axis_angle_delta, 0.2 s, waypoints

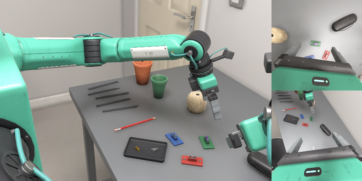R 530 -250 299, 50 57 -66, 87 -37 34, 110. L 696 43 144, 28 -19 -94, -43 -90 5, 110. Camera 115 -510 623, 43 76 -49, 88 -48 1

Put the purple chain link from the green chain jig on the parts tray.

right position: 0.0 0.0 0.0; rotation: -0.35 -0.90 -0.26 0.1
left position: 0.2 -0.7 -0.3; rotation: 0.79 -0.41 0.45 2.5
